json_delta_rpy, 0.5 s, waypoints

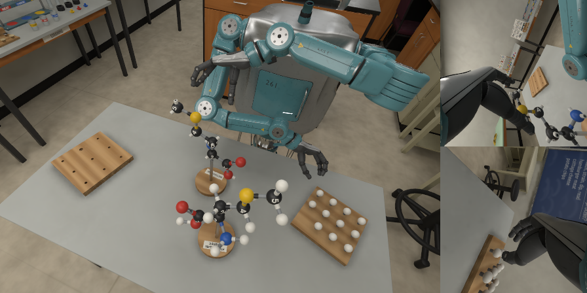R 323 211 77, 64 52 -57, -63 78 1, 35, tips 15 23 124, 24 73 125, 6 73 125. L 390 -181 375, 46 -23 -86, 6 97 -23, 96, tips 15 12 123, 24 -102 126, 6 -106 125. Base. Camera 899 14 779, -61 -19 -77, -36 93 5

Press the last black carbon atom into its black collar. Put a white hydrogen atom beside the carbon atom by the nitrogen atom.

{"right": {"position": {"x": 25.0, "y": 20.1, "z": -18.4}, "rotation": {"roll": 0.1, "pitch": -0.7, "yaw": 0.0}, "grip": 0.35, "thumb": {"thumb_x": 0.0, "thumb_y": -0.4, "thumb_z": 0.0}, "index": {"index_x": 0.0, "index_y": -2.0, "index_z": 0.0}, "middle": {"middle_x": 0.0, "middle_y": -2.0, "middle_z": 0.0}}, "left": {"position": {"x": 48.8, "y": -45.2, "z": -14.1}, "rotation": {"roll": 1.1, "pitch": -0.8, "yaw": -0.1}, "thumb": {"thumb_x": 0.2, "thumb_y": -0.6, "thumb_z": 0.2}, "index": {"index_x": 0.2, "index_y": -3.9, "index_z": -1.5}, "middle": {"middle_x": -0.4, "middle_y": 0.6, "middle_z": -0.1}}, "base": {"forward": 0.0, "left": -0.1, "turn_left": 0.0}}
